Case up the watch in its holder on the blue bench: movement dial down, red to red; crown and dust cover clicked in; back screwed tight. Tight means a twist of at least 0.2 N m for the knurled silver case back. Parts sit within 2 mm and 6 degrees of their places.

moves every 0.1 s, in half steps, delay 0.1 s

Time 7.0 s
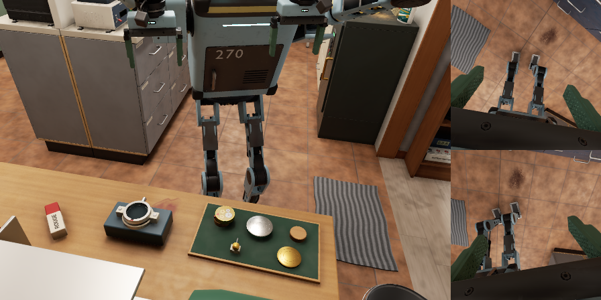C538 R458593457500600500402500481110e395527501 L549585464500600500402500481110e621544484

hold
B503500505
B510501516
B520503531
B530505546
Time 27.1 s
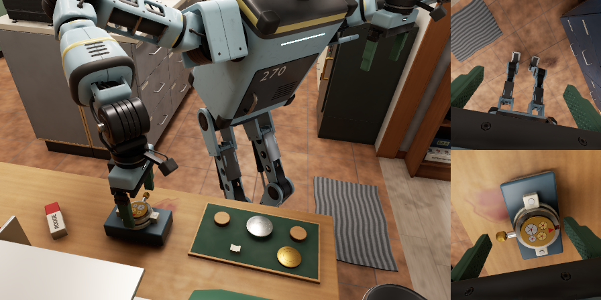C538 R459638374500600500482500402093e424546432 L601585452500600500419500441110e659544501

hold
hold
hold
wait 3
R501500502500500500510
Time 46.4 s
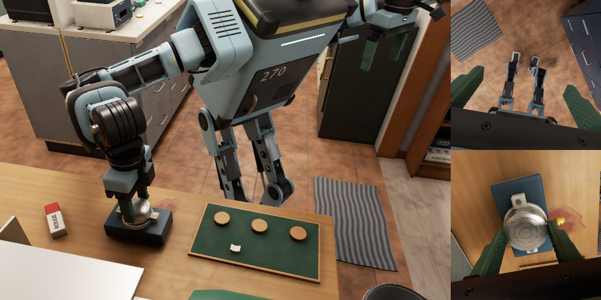C538 R458635370500600500537499593057e418601432 L602585452500600500419500441110e659544501

R500502500500538500500
R500502500500514500500
hold
hold
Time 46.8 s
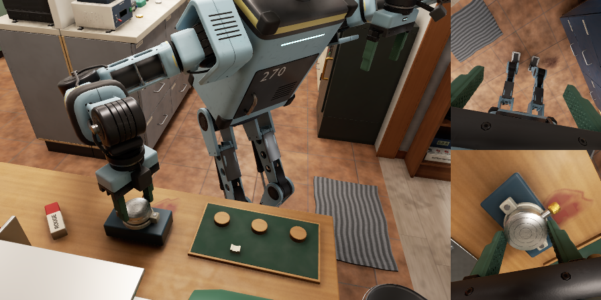C538 R458635370500600500558500581057e418601432 L602585452500600500419500441110e659544501

R500500500500500500500
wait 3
R500500500500500500510
R500500500500500500507
hold
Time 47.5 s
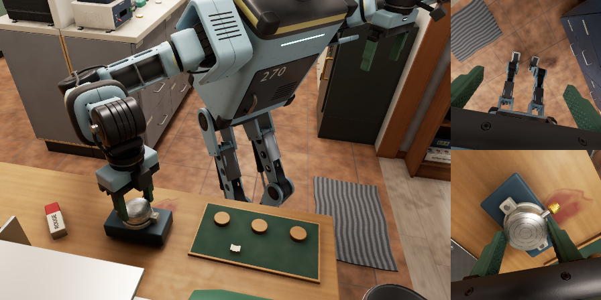C538 R458635370500600500559500581067e418601432 L602585452500600500419500441110e659544501

hold
R500500500500492500500
R500502500498462501500
R500502500498430501500
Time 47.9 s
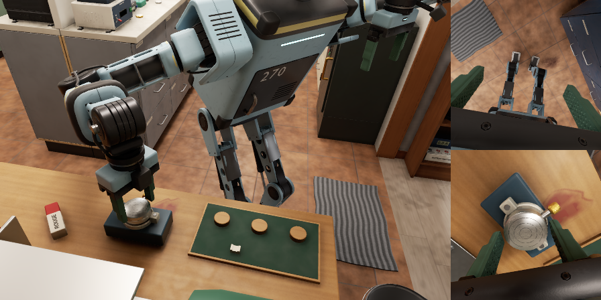C538 R458635370500600500553500585064e418601432 L602585452500600500419500441110e659544501

R500500500500408500500
R500500500500396500500
R500500500501390502500e497490499
R500500500501388502500
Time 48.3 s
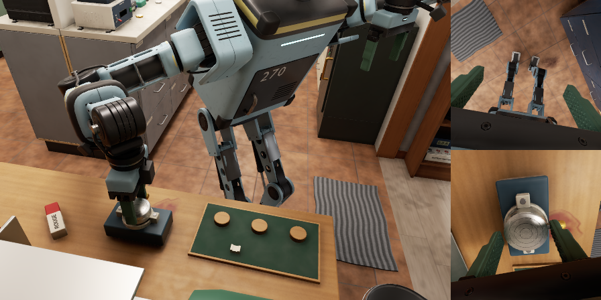C538 R458635370500600500485500599064e418600432 L602585452500600500419500441110e659544501

R500500500500390500500
R500500500500390500500
R500500500500388500500e495490504
R502500499500388500500
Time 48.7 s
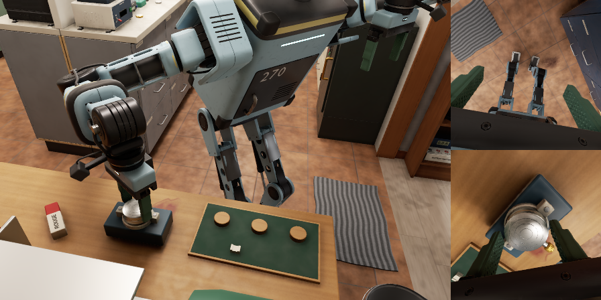C538 R458635370500600500416500554064e417599433 L601585452500600500419500441110e659544501

R502500499500390500500
R500502500498390501500
R500500500498388501500
R500500500501388502500e496492502
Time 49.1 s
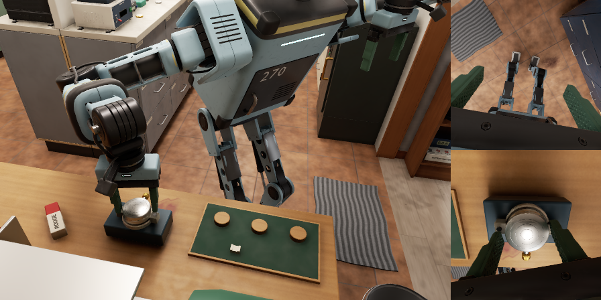C538 R458635370500600500404500472064e417598433 L602585452500600500419500441110e659544501

R500500500501390502500
R500500500500394500500
R500500500500414500500
R500500500500440500485
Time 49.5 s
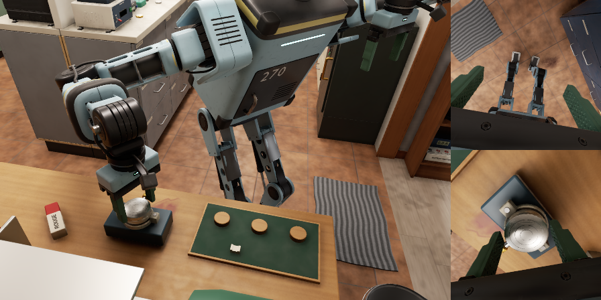C538 R458635370500600500454500411064e417597433 L602585452500600500419500441110e659544501

R500500500500470500500
hold
hold
R500500500500508500500
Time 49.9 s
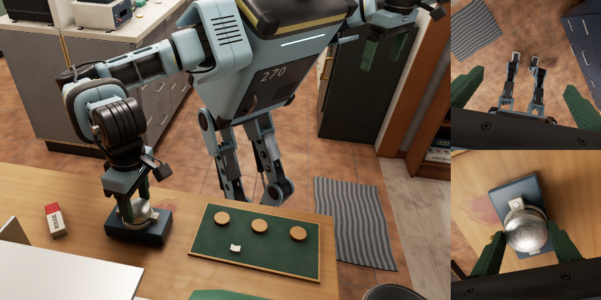C538 R458635370500600500472500404057e417597433 L602585452500600500419500441110e659544501

R500500500500536500500
R500500500500568500500e498494501
R500500500500592500500
R500500500500604500500
